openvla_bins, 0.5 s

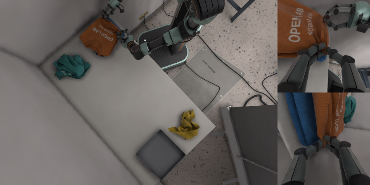R -225 -506 1313, -63 58 51, -39 33 -86, 0, tips 0 -8 144, 12 6 147, -12 7 146. L -121 -394 1300, -48 -66 58, 63 -72 -29, 0, tips 0 11 145, 12 -3 146, -12 -4 147. Base. Camera 1322, 0 -10 -99

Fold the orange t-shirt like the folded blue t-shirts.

134 122 129 135 134 127 0 128 128 128 128 128 128 128 128 128 128 128 128 128 128 128 0 128 128 128 128 128 128 128 128 128 128 128 128
